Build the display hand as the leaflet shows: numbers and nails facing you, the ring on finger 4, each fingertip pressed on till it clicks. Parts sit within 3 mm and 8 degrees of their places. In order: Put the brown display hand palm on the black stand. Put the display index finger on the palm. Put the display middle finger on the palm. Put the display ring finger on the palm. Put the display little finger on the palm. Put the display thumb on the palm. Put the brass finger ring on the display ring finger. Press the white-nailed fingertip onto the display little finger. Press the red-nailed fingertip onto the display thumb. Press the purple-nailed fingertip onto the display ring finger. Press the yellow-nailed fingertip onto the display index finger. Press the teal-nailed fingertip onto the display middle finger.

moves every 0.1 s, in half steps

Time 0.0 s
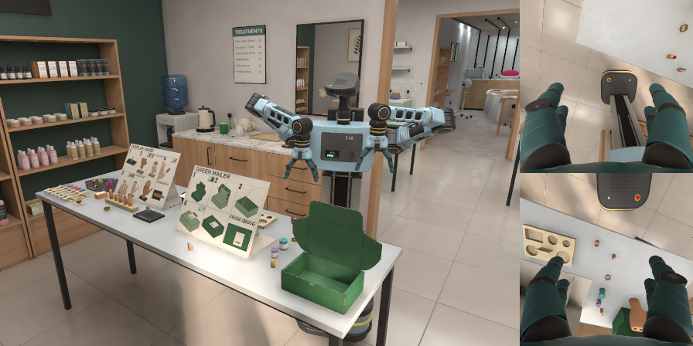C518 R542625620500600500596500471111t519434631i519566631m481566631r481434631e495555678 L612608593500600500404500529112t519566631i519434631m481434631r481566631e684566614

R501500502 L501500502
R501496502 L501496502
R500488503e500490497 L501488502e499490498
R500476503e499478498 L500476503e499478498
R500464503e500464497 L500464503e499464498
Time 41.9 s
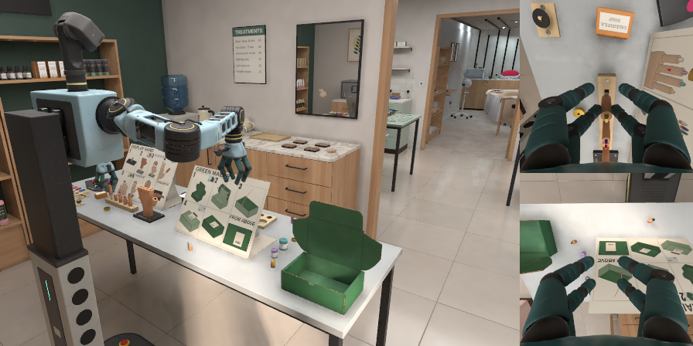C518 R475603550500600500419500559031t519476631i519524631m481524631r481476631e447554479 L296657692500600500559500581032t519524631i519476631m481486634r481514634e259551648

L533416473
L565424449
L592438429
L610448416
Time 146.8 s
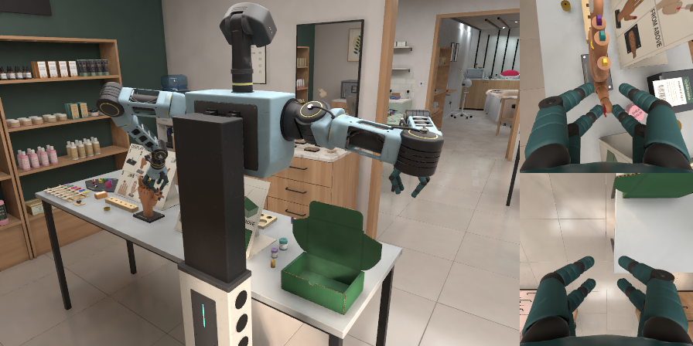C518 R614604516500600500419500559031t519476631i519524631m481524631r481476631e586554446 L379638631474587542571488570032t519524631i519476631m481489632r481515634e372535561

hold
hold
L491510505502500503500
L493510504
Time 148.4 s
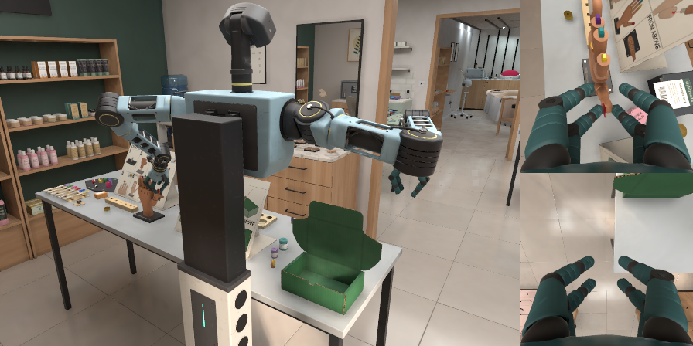C518 R614603516500600500419500559031t519476631i519524631m481524631r481476631e586554446 L379639630468582547571489569032t519524631i519476631m481488632r481515633e371543555

hold
hold
hold
L495504503m500505499r500493498
L497500502m500499500r500499500
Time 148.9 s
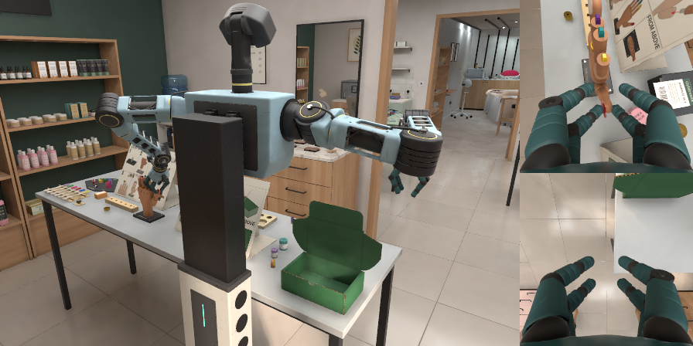C518 R614603516500600500419500559031t519476631i519524631m481524631r481476631e586554446 L379639630468582547572489569032t519524631i519476631m481488633r481515633e371543554

L498498501t500502500i500498500m500498500r500502500
L500494500t500505500i500495500m500496500r500504500
L506484494t500503500i500497500m500496499r500504499e501482502
L514470489t500498500i500501500e502466503
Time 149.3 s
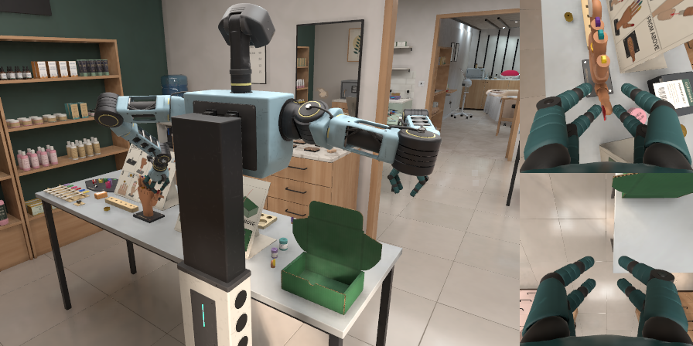C518 R613603517500600500419500559031t519476631i519524631m481524631r481476631e586554446 L379638630467582547572489569039t519528631i519473631m481485633r481518633e371542554

L520444483499500498500m500489499r500509499
L521416485498498497500t500497500i500503500m500491499r500507499e513424483
L518378491495496496500m500494499r500504499e524392478
L524354504493494493500r500500499e538368486
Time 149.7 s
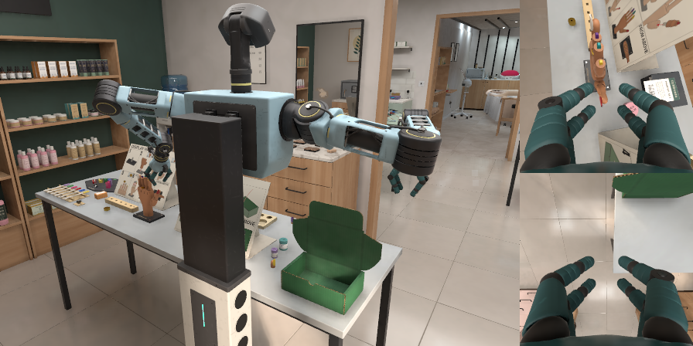C518 R614603517500600500419500559031t519476631i519524631m481524631r481476631e586554446 L382628628468583546571489570033t519525631i519475631m481476632r481525632e373529551

L561364531492494491500r500499499e532394518
L604394558490494487500
L642438579490494487500
L660472592490494487500
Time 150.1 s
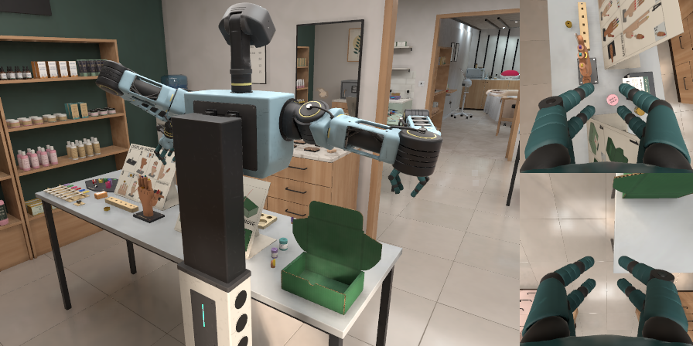C518 R614603516500600500419500559031t519476631i519524631m481524631r481476631e586554446 L397605635471587540567489574032t519524631i519476631m481475631r481524631e376517560

L670494597491494489500
L675500597493494488500
L678500588493494488500
L681498574493494488500
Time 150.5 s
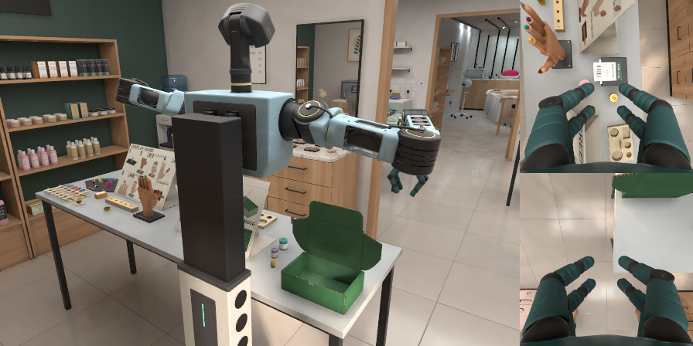C518 R613603517500600500419500559031t519476631i519524631m481524631r481476631e586554446 L427604652476591533563489577032t519524631i519476631m481475631r481524631e379533592

L687498552493494488500
L691498533493492488500e626606629
L695498512493492488500e645586610
L697496499494494490500
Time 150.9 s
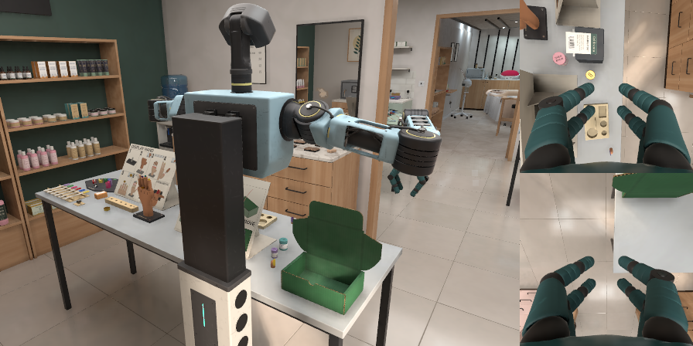C518 R614603517500600500419500559031t519476631i519524631m481524631r481476631e586554446 L459604660481594526558489581032t519524631i519476631m481475631r481524631e399552616

L695498486492494491500
L691498472492494491500
L681498447491494489500
L671500419493494488500e638506519
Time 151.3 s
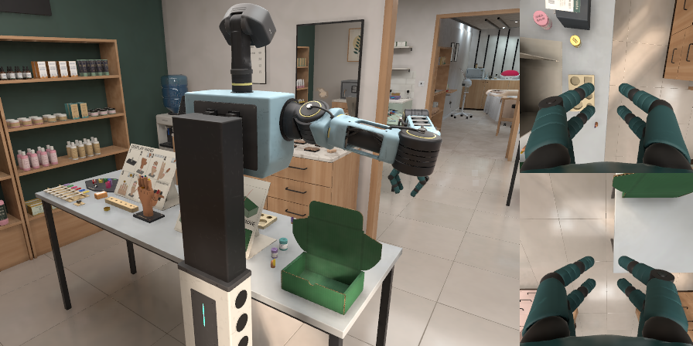C518 R614603517500600500419500559031t519476631i519524631m481524631r481476631e586554446 L489604657483596521555492583032t519524631i519476631m481475631r481524631e428561626

L653500390493494488500e623490509
L636504370493492488500e611480502
L618528364488492488500e598498492
L602562372487492487500e585524481
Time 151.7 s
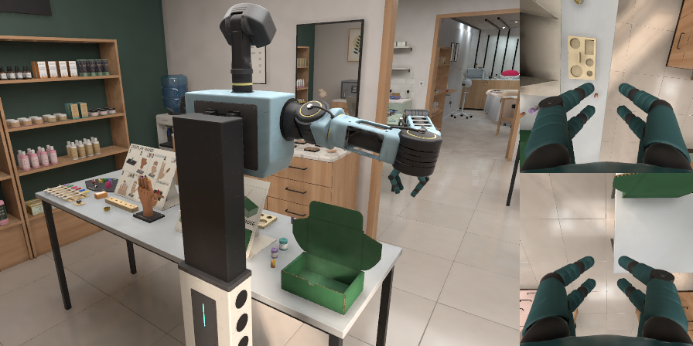C518 R614603516500600500419500559031t519476631i519524631m481524631r481476631e586554445 L519605636489598515550493586032t519524631i519476631m481475631r481524631e449559627

L572610404485492488500
L543650441485490488500
L517680473488490488500
L501690490488492488500
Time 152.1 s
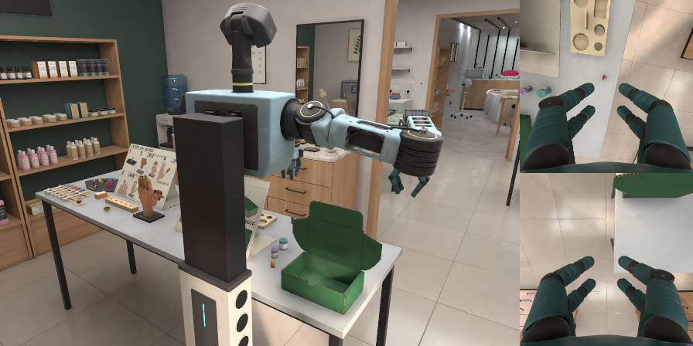C518 R614603516500600500419500559031t519476631i519524631m481524631r481476631e586554446 L530628623494600506544497590032t519524631i519476631m481475631r481524631e457569622

L493686497491494489500
L493672500491494489500
L493644500
L493612500
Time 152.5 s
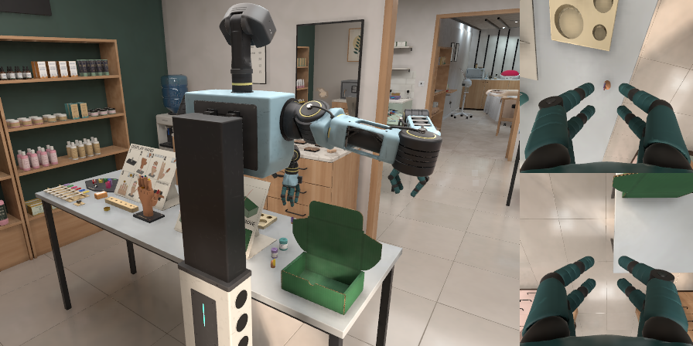C518 R614603517500600500419500559031t519476631i519524631m481524631r481476631e586554445 L530658622498600500541501591032t519524631i519476631m481475631r481524631e458580616

L493576500
L494548501
L494528501
L496516500501500497500
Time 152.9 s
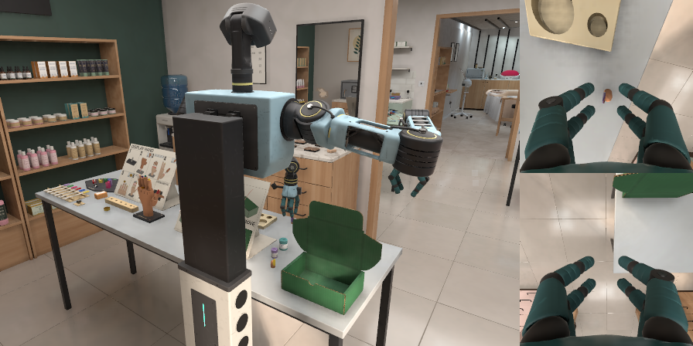C518 R614603516500600500419500559031t519476631i519524631m481524631r481476631e586554445 L530668622499600500541500591032t519524631i519476631m481475631r481524631e460584613

hold
hold
hold
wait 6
L496498500
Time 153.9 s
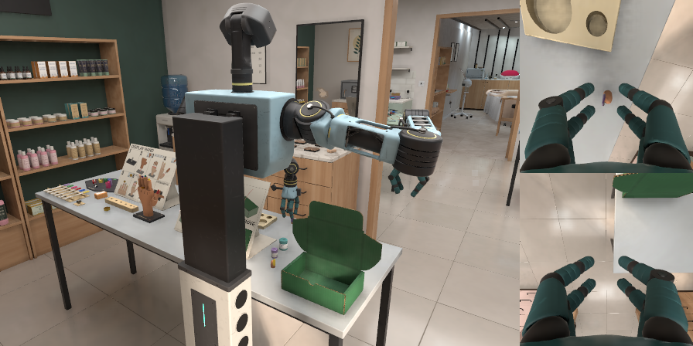C518 R614603516500600500419500559031t519476631i519524631m481524631r481476631e586554445 L530669622500600500541500591032t519524631i519476631m481475631r481524631e460585612

hold
L496498500
hold
hold
L495506503500508500500
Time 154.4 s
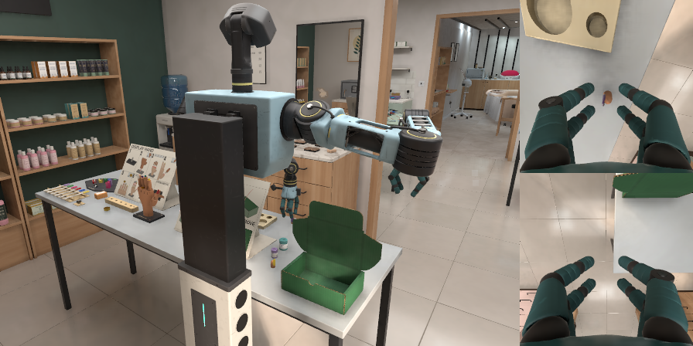C518 R614603516500600500419500559031t519476631i519524631m481524631r481476631e586554445 L530669622500600500541500591032t519524631i519476631m481475631r481524631e459584613

L493512504499516498500
L493518507499520498500
L494520506499518498500
L495520503500512500500
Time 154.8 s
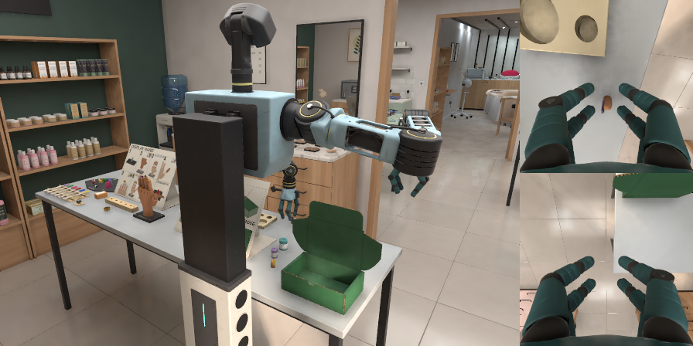C518 R614603517500600500419500559031t519476631i519524631m481524631r481476631e586554445 L529673623500600499551501586032t519524631i519476631m481475631r481524631e460585612

L496518500
hold
hold
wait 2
Lm500509501r500491501
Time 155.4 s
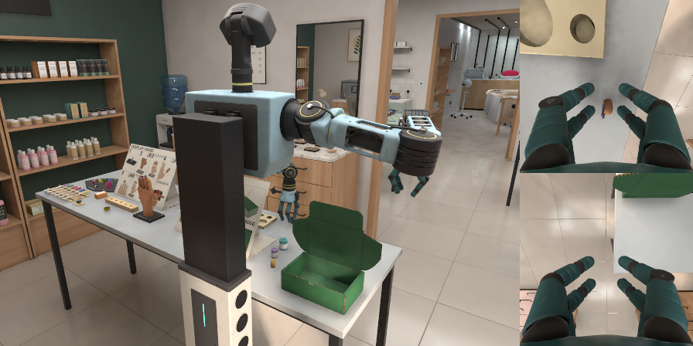C518 R614603516500600500419500559031t519476631i519524631m481524631r481476631e586554445 L529675623500600500552500586032t519524631i519476631m481475631r481524631e461586611

hold
Lm500510501r500490501
Lm500511499r500490499
Lr500492499
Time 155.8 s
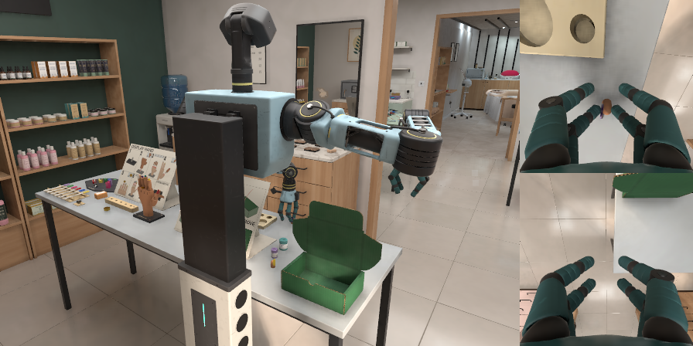C518 R614603516500600500419500559031t519476631i519524631m481524631r481476631e586554445 L529674623500600500552500586032t519524631i519476631m481485632r481515633e461586611

Lm500512498r500489497
Lm500513497r500488497
Lm500513496
hold
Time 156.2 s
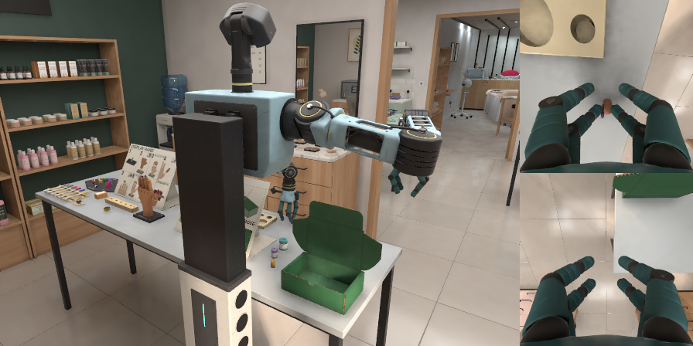C518 R614603516500600500419500559031t519476631i519524631m481524631r481476631e586554446 L529674623500600500552500586032t519524631i519476631m481487633r481514633e461586611

hold
L497490499
L497476499
L497456499
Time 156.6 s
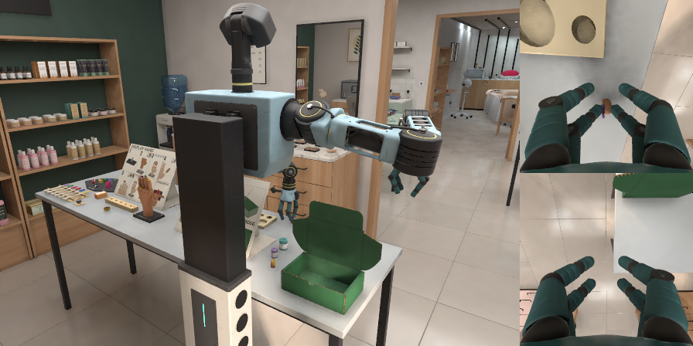C518 R614603517500600500419500559031t519476631i519524631m481524631r481476631e586554446 L529673623500600500552500586032t519524631i519476631m481488633r481514634e460585612

L497436499
L486412497502502499500
L472392493
L452374490502504496500
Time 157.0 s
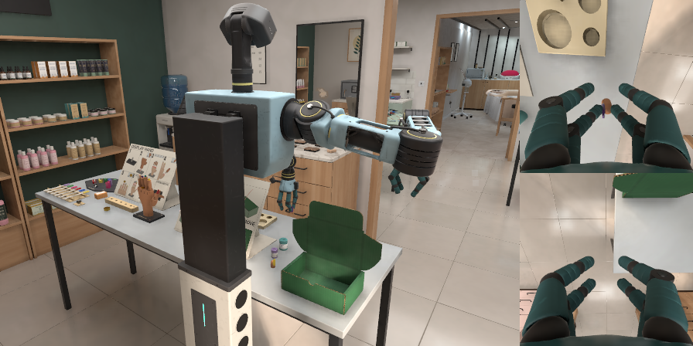C518 R614603516500600500419500559031t519476631i519524631m481524631r481476631e586554446 L527659623501600501552499585032t519524631i519476631m481488633r481514634e454580617

L437362485504506495500
L426356482504508495500
L425354480505508497500
L425354480503506498500
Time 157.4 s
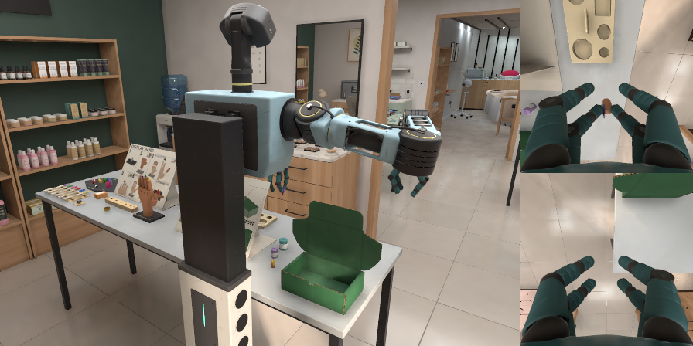C518 R614603517500600500419500559031t519476631i519524631m481524631r481476631e586554445 L516635620505600505555493583032t519524631i519476631m481488633r481514634e437571624

L425356480503506498500
L428364483503506498500
L434378484503506498500
L448406487502504499500
